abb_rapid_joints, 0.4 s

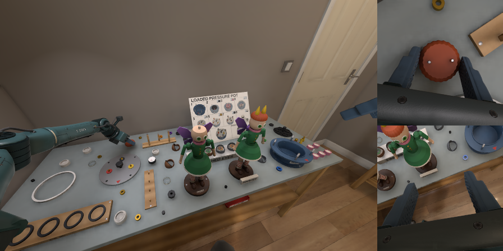R joints 136 73 -98 114 -77 83 24, 438 -296 1162, 56 20 -80, 35 -94 0, 65. L joints 80 59 -103 56 -67 40 -28, 604 499 795, 50 -13 -86, -26 -97 0, 54. Torso joints 337. Base. Camera 116 20 1286, 82 19 -54, 22 -97 0
T_ROB_R: MoveAbsJ [135.7,73.2,-98.3,114.2,-77.2,83.0,23.8], vmax, fine, tool0;
T_ROB_R: g_MoveTo 65.1;
T_ROB_L: MoveAbsJ [80.0,59.4,-103.3,56.2,-67.0,40.2,-28.0], vmax, fine, tool0;
T_ROB_L: g_MoveTo 54.2;
Set_torso [337.3];
Set_base [0.0,0.0,0.0];

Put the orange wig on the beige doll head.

T_ROB_L: MoveAbsJ [86.8,62.6,-103.4,61.1,-71.2,45.8,-23.4], vmax, fine, tool0;
T_ROB_L: g_MoveTo 44.3;
Set_base [-0.1,-0.3,0.0];
